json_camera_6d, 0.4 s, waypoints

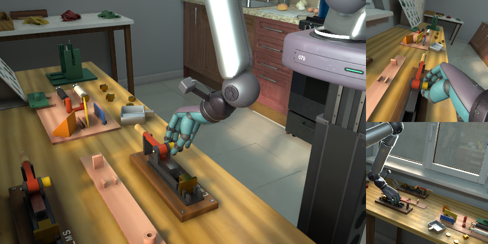R -26 59 846, -43 86 26, -37 -43 82, 11, tips 14 31 124, 21 61 126, 3 54 125, -12 51 122, -27 52 109. Camera 1331, 0 -90 -43
{"arm": {"position": [-0.026, 0.059, 0.846], "rotation": [-0.822, -0.263, -0.505, -0.368, -0.431, 0.824], "gripper": 0.011, "thumb": [0.014, 0.031, 0.124], "index": [0.021, 0.061, 0.126], "middle": [0.003, 0.054, 0.125], "ring": [-0.012, 0.051, 0.122], "little": [-0.027, 0.052, 0.109]}}

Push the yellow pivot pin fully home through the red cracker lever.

{"arm": {"position": [-0.025, 0.059, 0.845], "rotation": [-0.818, -0.266, -0.510, -0.373, -0.430, 0.822], "gripper": 0.051, "thumb": [0.015, 0.009, 0.124], "index": [0.021, 0.081, 0.125], "middle": [0.002, 0.088, 0.126], "ring": [-0.012, 0.080, 0.123], "little": [-0.028, 0.079, 0.110]}}
